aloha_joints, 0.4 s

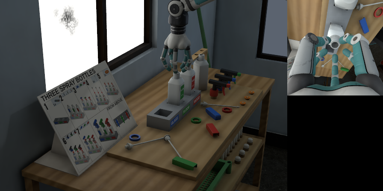R joints 2 37 82 0 61 -143, 676 -17 226, 0 -1 -100, -78 63 0, 44, tips 0 -30 147, 28 -9 146, 17 24 146, -18 24 146, -28 -9 146. Torso joints 674. Base. Camera -51 1645 882, 43 -81 -40, -88 -47 1
[0.027, 0.641, 1.434, -0.007, 1.067, -2.488, 0.28, 0.000, -0.030, 0.147, 0.028, -0.009, 0.146, 0.017, 0.024, 0.146, -0.018, 0.024, 0.146, -0.028, -0.009, 0.146, 0.674, 0.000, 0.000, 0.000]

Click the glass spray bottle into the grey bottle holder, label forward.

[0.027, 0.642, 1.432, -0.007, 1.069, -2.489, 0.46, 0.000, -0.051, 0.151, 0.058, -0.019, 0.150, 0.030, 0.041, 0.151, -0.030, 0.041, 0.150, -0.058, -0.019, 0.151, 0.674, 0.000, 0.000, 0.000]
